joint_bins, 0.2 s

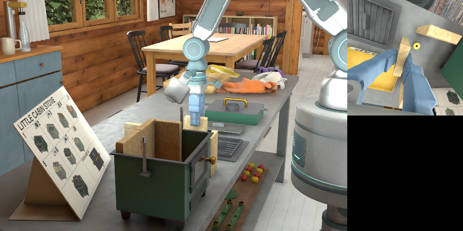R joints 13 35 120 1 25 4, 483 -100 148, 0 1 -100, 29 96 0, 19. Torso joints 241. Base. Camera 479 1291 590, 5 -96 -29, -100 -5 0

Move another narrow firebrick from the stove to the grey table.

128 137 127 128 120 128 1 128 128 128 128
